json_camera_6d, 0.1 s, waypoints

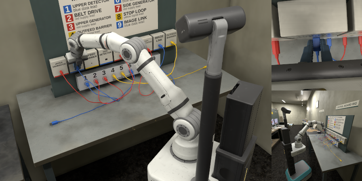R -340 -136 1606, -16 53 83, 89 -28 36, 15. Base. Camera 936, -6 -84 -54
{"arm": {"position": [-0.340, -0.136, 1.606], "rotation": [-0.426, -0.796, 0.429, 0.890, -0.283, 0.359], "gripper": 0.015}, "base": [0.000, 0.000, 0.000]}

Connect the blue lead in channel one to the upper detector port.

{"arm": {"position": [-0.340, -0.136, 1.606], "rotation": [-0.426, -0.794, 0.433, 0.890, -0.283, 0.357], "gripper": 0.000}, "base": [0.000, 0.000, 0.000]}
